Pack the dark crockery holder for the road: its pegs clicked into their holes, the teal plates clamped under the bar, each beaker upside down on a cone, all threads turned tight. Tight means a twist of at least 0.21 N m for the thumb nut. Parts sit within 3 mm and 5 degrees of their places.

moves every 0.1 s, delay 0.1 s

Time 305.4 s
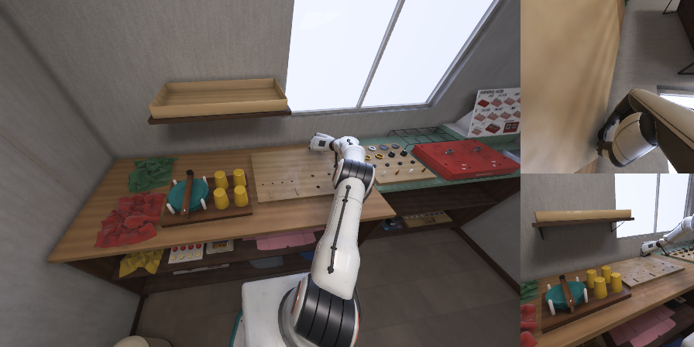C545 R599678484527564572407498537011t522544676i522590678m509561597r486557587l470557578e571598341 E492545

Rm500500496r499501496l500501497
hold
Rm500501496r500501497l500501497
hold
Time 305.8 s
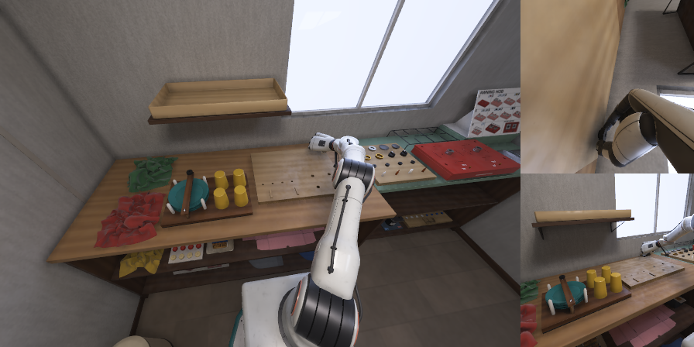C545 R599678484527564572407498537011t522544676i522590678m509561593r486558583l469558575e571598340 E492545

R497497498
R494492496m500502498r500502498
R484489491
R471489483
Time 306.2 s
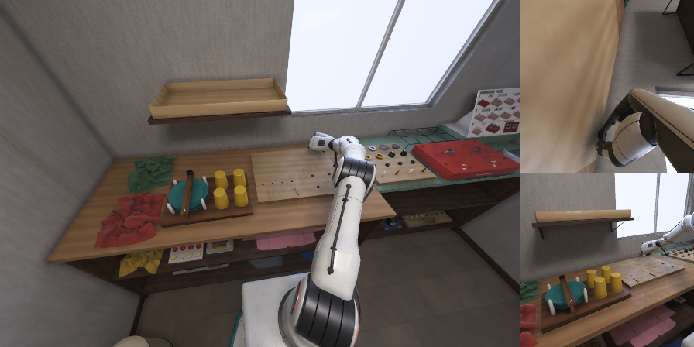C545 R597676483528564572407498537012t522544676i522590678m509563589r486560580l469559573e570596340 E492545

R459491477
R455491473
R452491470
R453491468
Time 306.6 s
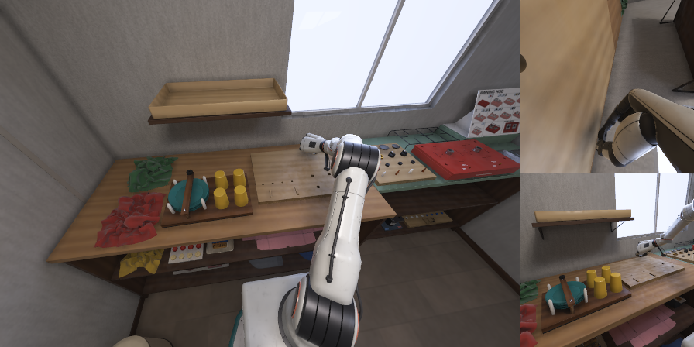C545 R579672473528563572407498537012t522544676i522590678m509564589r486560580l469559573e563579335 E492545

R455491467
R456491467
R456490467
R456489465
